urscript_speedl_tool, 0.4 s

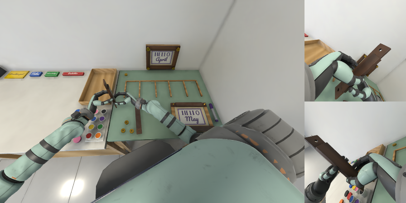R -182 459 304, -93 -4 -36, -36 -1 93, 27, tips 13 20 104, 18 59 105, 4 60 104. L -195 415 299, 92 0 39, 39 0 -92, 30, tips 13 -17 105, 18 -59 106, 4 -60 105. Base. Head -27 53. Camera 616, 3 84 54, 100 -3 0

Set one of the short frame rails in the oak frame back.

speedl(in_tool([0.000, 0.000, 0.000, 0.00, 0.00, 0.00]), a=5) # right
rq_move(216) # right
set_thumb([0.000, 0.000, 0.000]) # right
set_index([0.000, 0.000, 0.000]) # right
set_middle([0.000, 0.000, 0.000]) # right
speedl(in_tool([0.000, 0.000, 0.000, 0.00, 0.00, 0.00]), a=5) # left
rq_move(215) # left
set_thumb([0.003, -0.032, -0.009]) # left
set_index([0.000, 0.022, -0.005]) # left
set_middle([0.000, 0.008, -0.002]) # left
set_base([0.000, 0.000, 0.000])
set_head([0.00, 0.00])
